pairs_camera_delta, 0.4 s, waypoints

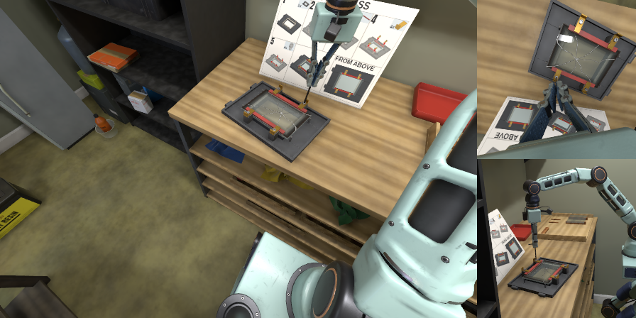R 226 -242 588, 0 53 85, -100 -8 5, 4. Base. Head 30 58. Camera 1393, 0 -53 -85

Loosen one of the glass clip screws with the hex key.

position x=+0 y=-4 z=-7 rotation rx=-0.2 ry=+1.0 rz=+1.6 grip=-4 | base forward=+0 left=+0 turn_left=+0.0
